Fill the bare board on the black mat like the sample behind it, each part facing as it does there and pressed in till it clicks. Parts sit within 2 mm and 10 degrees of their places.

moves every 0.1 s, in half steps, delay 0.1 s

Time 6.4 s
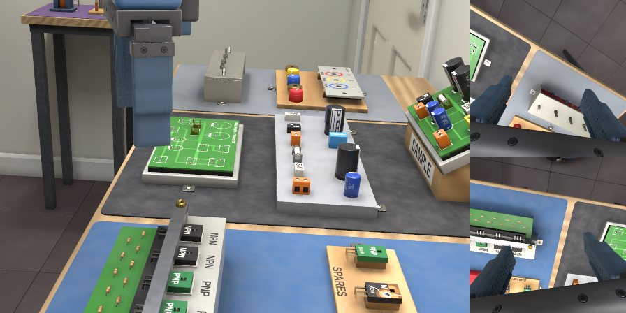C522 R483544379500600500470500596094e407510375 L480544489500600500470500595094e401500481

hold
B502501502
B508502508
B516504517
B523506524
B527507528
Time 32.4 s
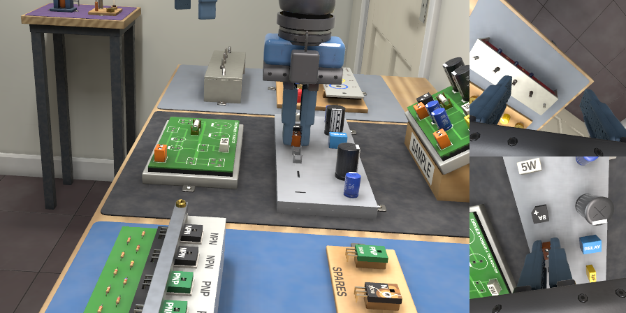C522 R524570438500600500600500496011e450504408 L485544524500600500454500589094e409500502

R498480499500498500500
R494470500500488500500
R487462502500472500500
R475466504500446500500
R464476504500422500500
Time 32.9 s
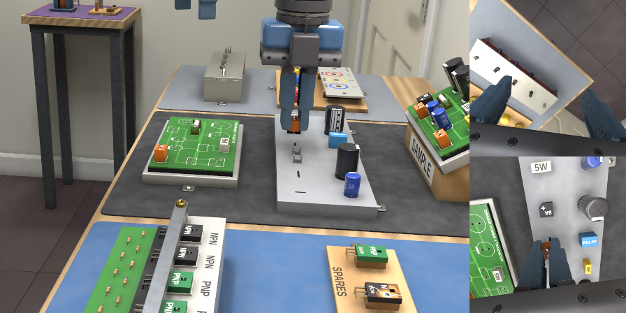C522 R522563438500600500600500506011e448505408 L485544524500600500454500589094e409500502

R458488504500406500500
R454496504499398502500
R453500506499396502500
R456500505500394500500
R454500504500394500500
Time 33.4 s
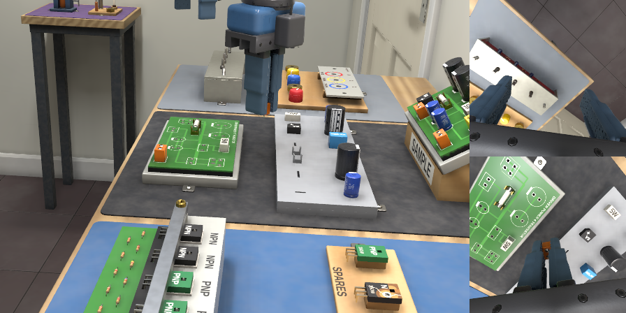C522 R510560440500600500550500587011e437509405 L485544524500600500454500589094e409500502

R454500504500396500500
R453500506500394500500
R453500506499394502500
R454500504499394502500
R454500504500396500500
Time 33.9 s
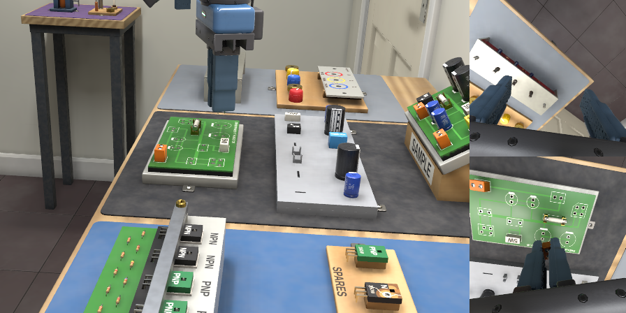C522 R498560441500600500462500592011e429510402 L485544524500600500454500589094e409500502

R455500507500398500500
R457500506500400500500
R463500503500416500500
R471502502500436500500
R482510502500460500500
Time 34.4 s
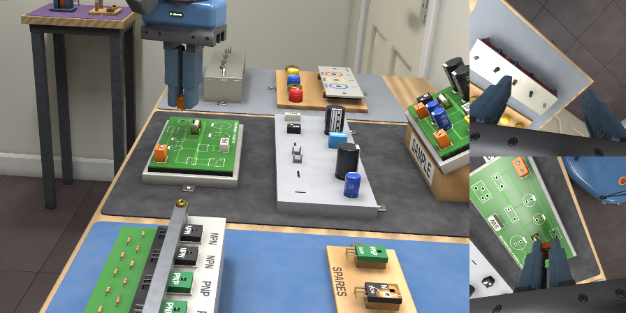C522 R485560442500600500402500519011e420511397 L485544524500600500454500589094e409500502

R491518501499480502500
R497524501499492502500
R500522500
R500512500
R500504500
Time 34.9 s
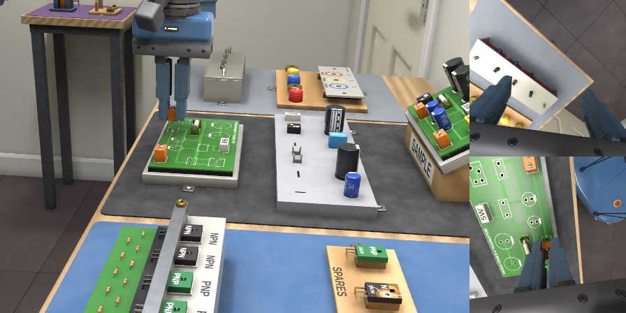C522 R484565443499600500400499504011e419511396 L485544524500600500454500589094e409500502

hold
hold
R501506498
R501512498
R500512500
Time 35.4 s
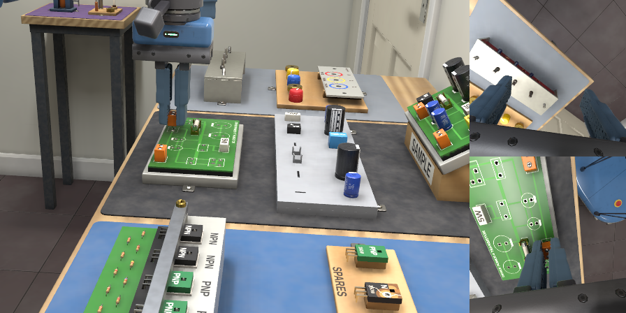C522 R484567442499600500400499505011e419511396 L485544524500600500454500589094e409500502

R500512500501500498500
R498516499
R498520499
R498510499
R498500499
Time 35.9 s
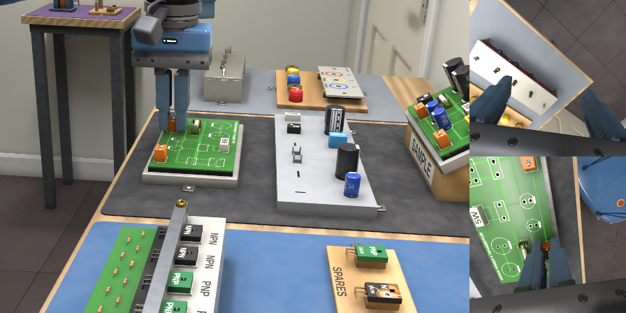C522 R484568443501600500400501505011e419511396 L485544524500600500454500589094e409500502

R498498499
hold
hold
hold
R498498499500500500510
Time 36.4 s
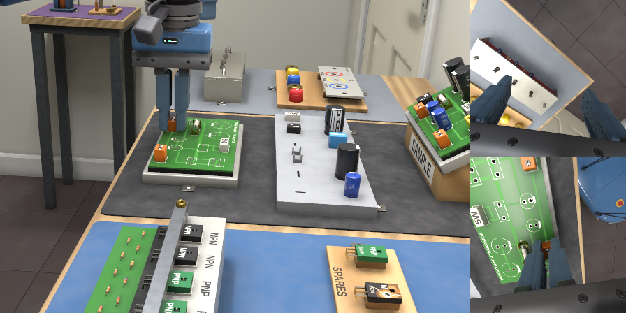C522 R484568443500600500400500505011e418511396 L485544524500600500454500589094e409500503

R498498499499500502506
hold
R498498499500500500500
hold
R500498500
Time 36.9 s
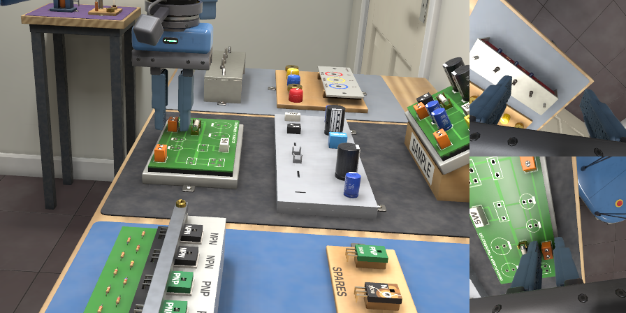C522 R483568442500600500400500505017e418511396 L485544524500600500454500589094e409500502

R500496500
R502486501
R502476501
R500472500
R500472500500502500500
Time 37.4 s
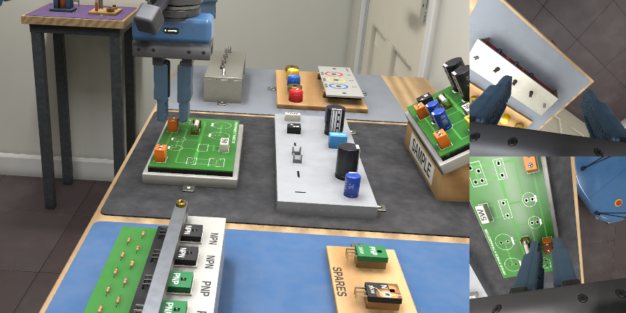C522 R484563443500600500400500505017e419511396 L485544524500600500454500589094e409500502

R511482506500514500500
R528494512500530500505
R551502523500556500500
R574506535500580500500
R589508543500596500500
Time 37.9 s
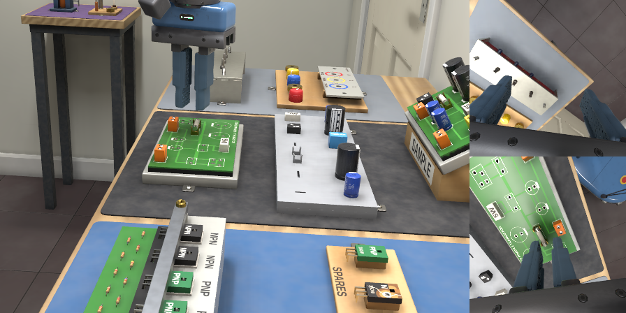C522 R494562448500600500411500545017e429510403 L485544524500600500454500589094e409500502

R594510545500604500500
R596512546500606500500
R591512542501602498500
R577510534501586498500
R560510528501568498500
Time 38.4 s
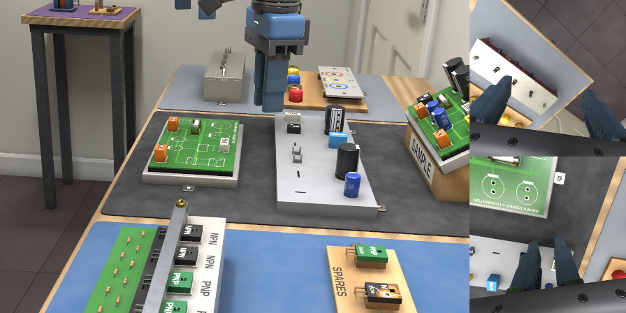C522 R518565458500600500477500597022e448503415 L485544524500600500454500589094e409500502

R536506517501542498500
R516504508501520498500
hold
R500500500500502500500
hold
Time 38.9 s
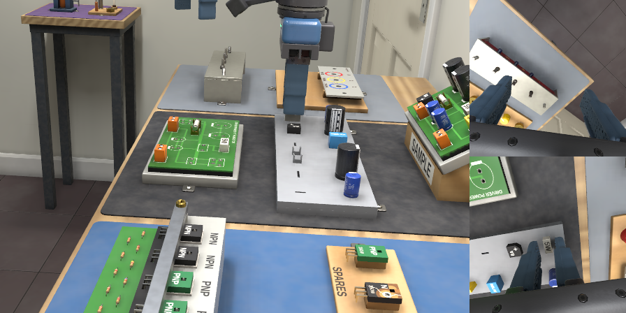C522 R525567462500600500505500600022e457498420 L485544524500600500454500589094e409500502

hold
R500508500
R500514500
R500514500
R500510500
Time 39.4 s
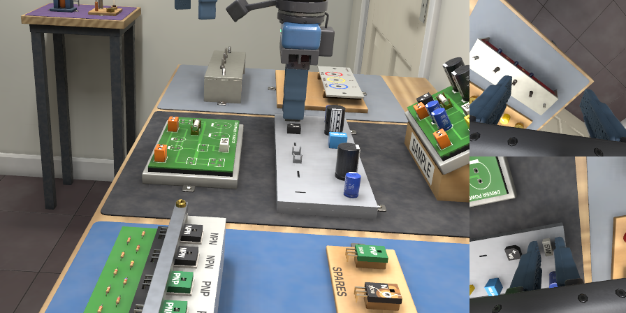C522 R525569462500600500505500600022e458497420 L485544524500600500454500589094e409500502

hold
hold
R500500500502500501478
hold
hold
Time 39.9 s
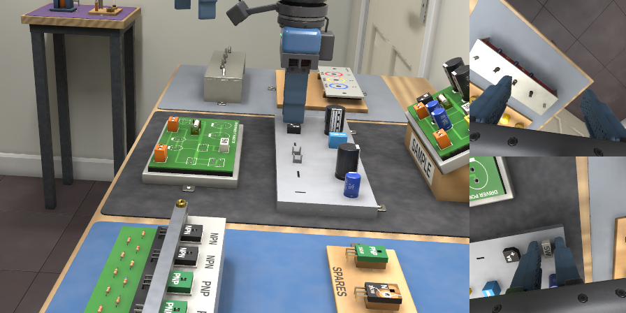C522 R525570462500600500505500600016e458497420 L485544524500600500454500589094e409500502

hold
hold
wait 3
R498488499
R497476497500502500500
R491464490498512499500
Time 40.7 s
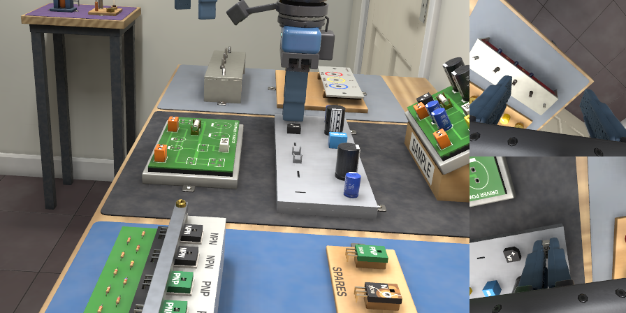C522 R525568462500600501505499600009e457498420 L485544524500600500454500589094e409500502

R480456478498530499500
R460462458500556500500
R444472437500580500500
R434486425500596500500
R427496420500606500500
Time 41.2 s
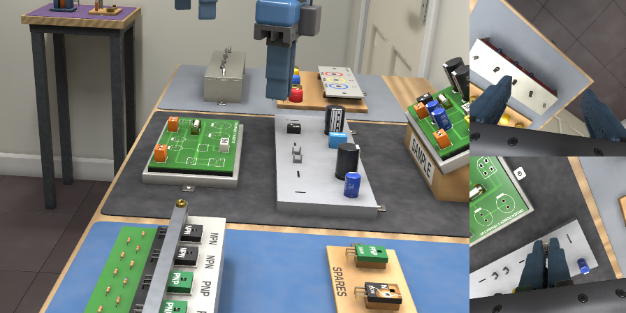C522 R517559453501600500544500590009e447504413 L485544524500600500454500589094e409500503

R426500418499608502500
R430504424499602502500
R442514436500588500500
R455526449500568500500
R471532468499542502500
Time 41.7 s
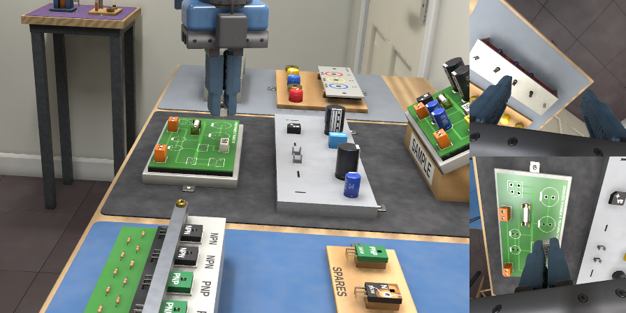C522 R498560432501600500599499516009e426511399 L485544524500600500454500589094e409500502

R486530484499520502500
R495518496
R500506500
hold
hold
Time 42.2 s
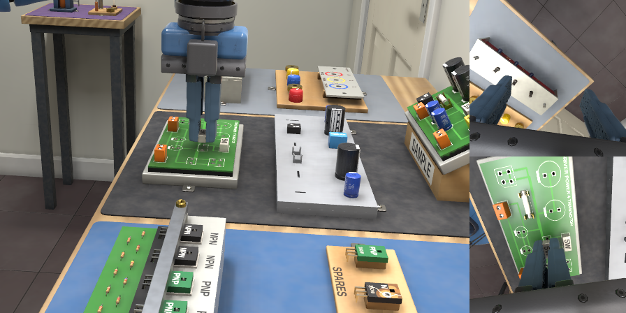C522 R494566428500600500600500496009e421511396 L485544524500600500454500589094e409500502

R500504500
R500510500501500498500
R500514500
R500516500
R500516500
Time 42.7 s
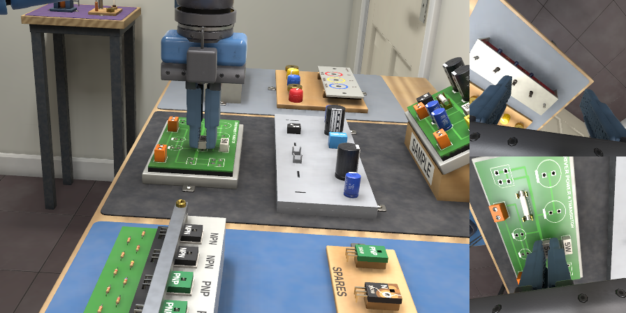C522 R494568428500600500600500496009e420511396 L485544524500600500454500589094e409500502

R500520500
R500512500
R500500500
R500498500
R500496500
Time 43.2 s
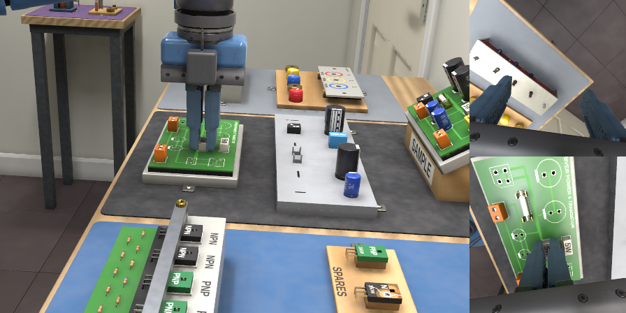C522 R494568428500600500600500496009e420511396 L485544524500600500454500589094e409500502

hold
hold
R500496500500500500510
R500496500500500500506
hold
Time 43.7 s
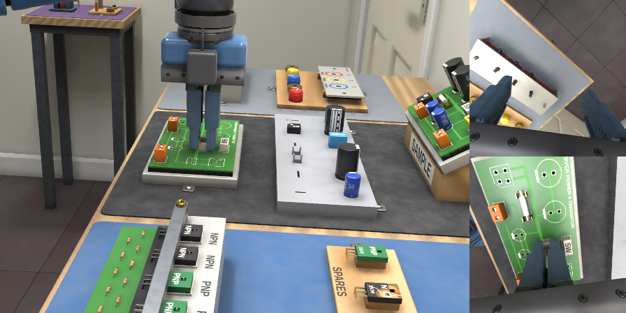C522 R494568428500600500600500496009e420511396 L485544524500600500454500589094e409500502

hold
hold
hold
R500498500
R500492500
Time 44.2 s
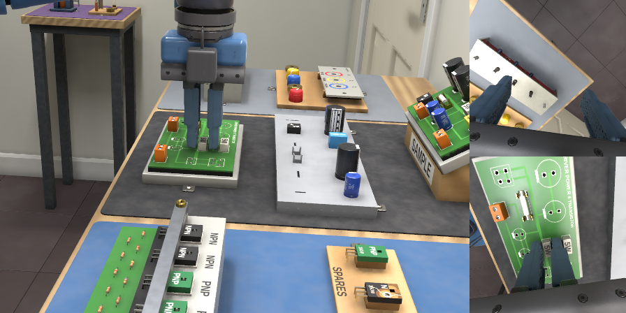C522 R494568428501600500600499496015e420511396 L485544524500600500454500589094e409500502

R500482500
R498476499
R506476500
R517480500
R541488498500500500506
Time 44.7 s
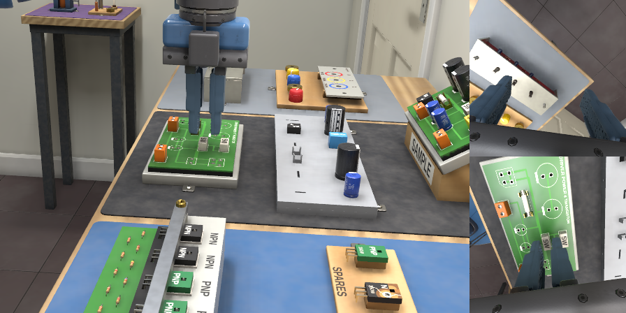C522 R495563428501600500600499496015e421511396 L485544524500600500454500589094e409500502

R565496496
R585500495
R596502494
R598504493
R596508492
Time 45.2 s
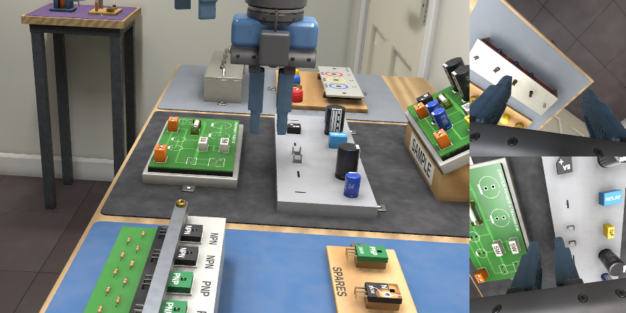C522 R519562426500600500600500496021e443507403 L485544524500600500454500589094e409500502

R587508495
R572508496
R548508496
R524506498
R508502501
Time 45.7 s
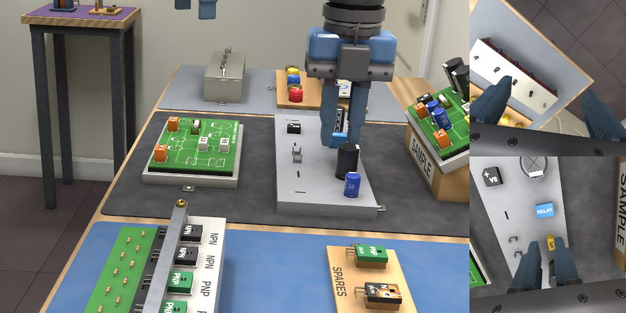C522 R536565425500600500600500496021e458501405 L485544524500600500454500589094e409500502

R504500501
R500500500
hold
hold
R500512500
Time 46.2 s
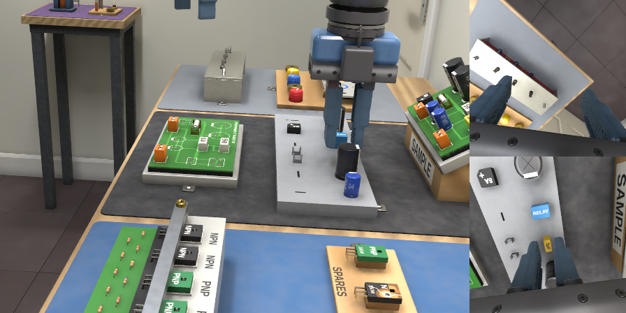C522 R536565425501600500600499496021e459500405 L485544524500600500454500589094e409500502

R500522500
R498520499499502502500
R498514499
R500506500500500500500
R500502500
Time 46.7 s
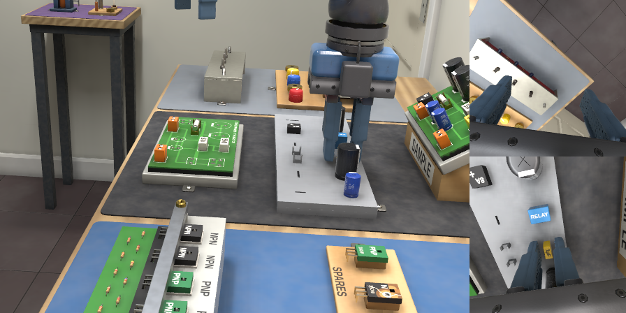C522 R536570425500600500600500495021e460500406 L485544524500600500454500589094e409500502

hold
R500500500500500500479
hold
R500498500
hold
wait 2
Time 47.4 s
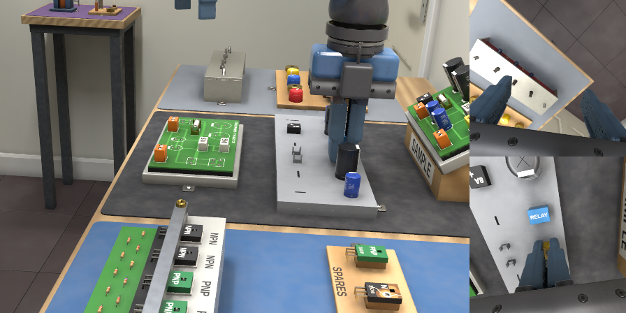C522 R537570425500600500600500495008e460500406 L485544524500600500454500589094e409500502

hold
hold
R498484499
R496470499
R486466497
R470468495
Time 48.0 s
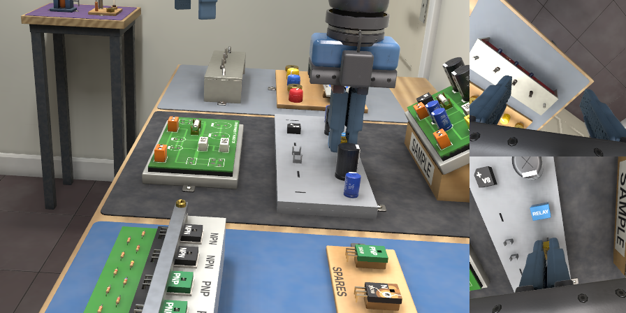C522 R535565425500600500600500495008e458501405 L485544524500600500454500589094e409500502

R444480490
R418494485
R402502482500500500500
R394504481
R392508480
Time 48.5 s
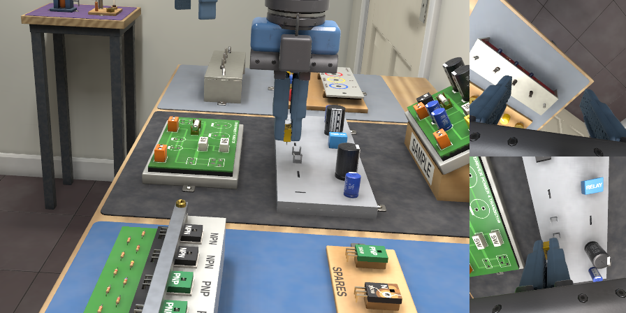C522 R513562421501600500600499495008e436509400 L485544524500600500454500589094e409500502

R398512482
R414512484
R435510487
R460508494
R482506498
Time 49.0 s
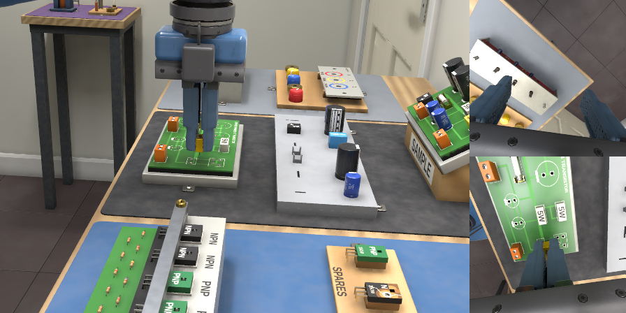C522 R493565417500600500600500495008e417511395 L485544524500600500454500589094e409500502

hold
R500502500
hold
hold
R498506499
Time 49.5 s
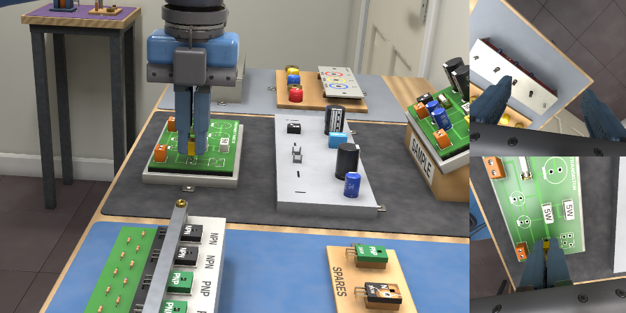C522 R492566417500600500600500495008e415511394 L485544524500600500454500589094e409500502

R498512499
R500514500
R500514500
R500514500
R500518500
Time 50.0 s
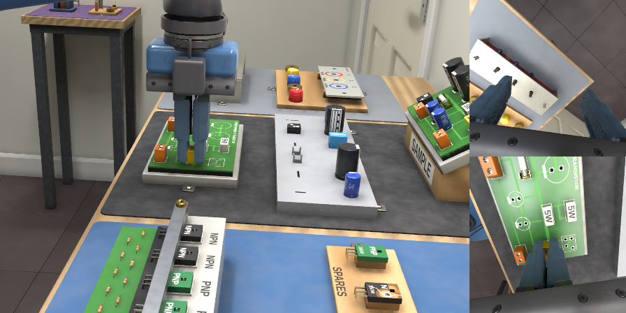C522 R491568417500600500600500495008e415511394 L485544524500600500454500589094e409500502

R500510500
R500500500
R498498499
hold
hold
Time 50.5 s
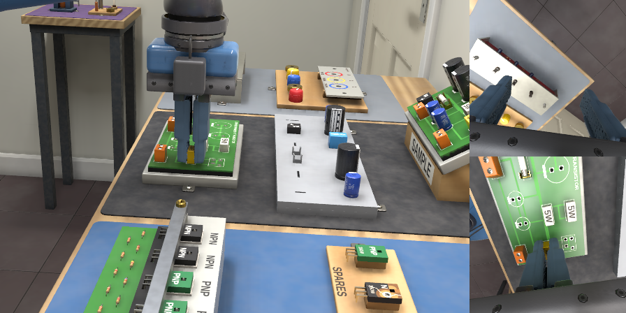C522 R491568417500600500600500495008e415512394 L486545524500600500454500589094e409500502

hold
R500498500500500500510
R500498500500500500506
hold
hold
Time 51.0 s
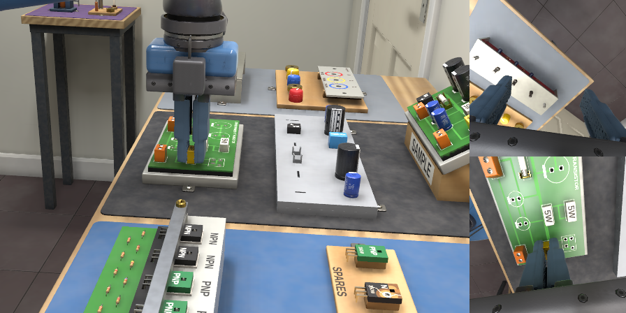C522 R491568417500600500600500495008e415511394 L485544524500600500454500589094e409500502

hold
hold
R500498500
R500490500
R500480500
R500468500
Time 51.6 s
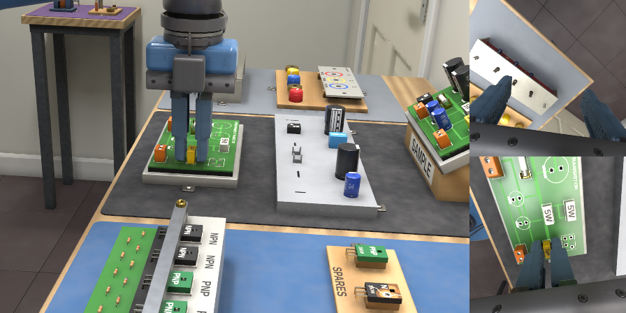C522 R491566417500600500600500495014e415511394 L485544524500600500454500589094e409500502

R503462499
R512466496
R527476491499500502514
R554486481
R579498471500500500500
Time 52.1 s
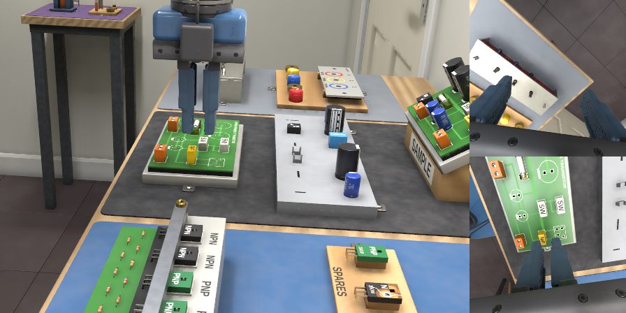C522 R496558415500600500600500495014e421511396 L485544524500600500454500589094e409500502

R596504465
R603506463
R602508465
R598512465
R581514470
